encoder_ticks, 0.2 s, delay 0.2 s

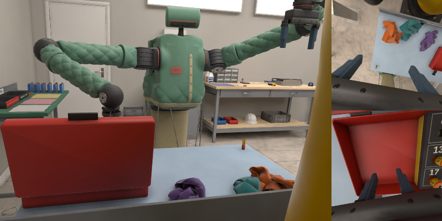R joints 101 66 -116 109 88 -73 33, 709 -439 134, 0 -1 -100, 15 -99 1, 44. L joints 122 42 -103 91 113 -98 48, 806 235 552, 0 0 -100, 0 -100 0, 110. Torso joints 758. Base. Camera 1623 -450 504, -95 23 -22, 22 97 4
3192,2804,724,3286,3048,1222,2428,44,3431,2528,874,3085,3333,935,2593,110,758,0,0,2048

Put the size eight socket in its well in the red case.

3194,2751,720,3367,3030,1229,2526,44,3433,2527,875,3084,3334,933,2593,110,756,0,0,2048
